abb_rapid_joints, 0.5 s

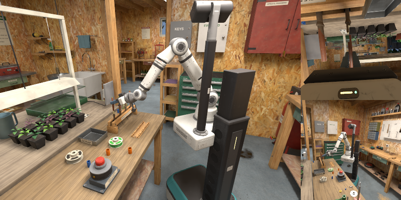R joints -76 29 118 44 -42 -24, 314 600 1005, 65 68 -35, -72 69 0, 10. Torso joints 466. Base. Camera -722 744 1401, 87 -36 -35, -38 -92 -1
MoveAbsJ [-76.2,28.7,117.5,44.0,-42.2,-24.3], vmax, fine, tool0;
g_MoveTo 10.4;
Set_torso [466.3];
Set_base [0.0,0.0,0.0];

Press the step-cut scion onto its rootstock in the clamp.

MoveAbsJ [-76.5,30.2,117.8,42.9,-43.6,-22.6], vmax, fine, tool0;
g_MoveTo 0.3;
Set_base [0.1,0.0,0.0];
